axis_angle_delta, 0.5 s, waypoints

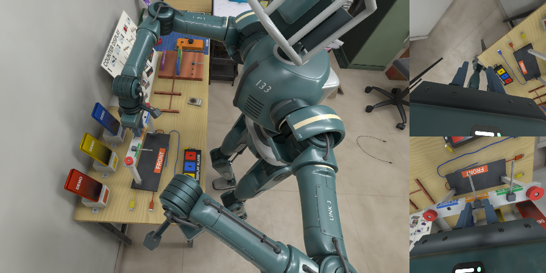R 487 -43 215, 1 1 -100, 35 94 1, 28. L 392 325 294, -1 2 -100, 37 -93 -2, 42. Base. Camera 409 456 906, -18 -51 -84, -97 24 6

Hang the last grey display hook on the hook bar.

right position: -1.3 -2.2 5.7; rotation: -0.02 -0.11 0.99 0.5
left position: 0.0 0.0 0.0
base: 0.0 0.0 0.0
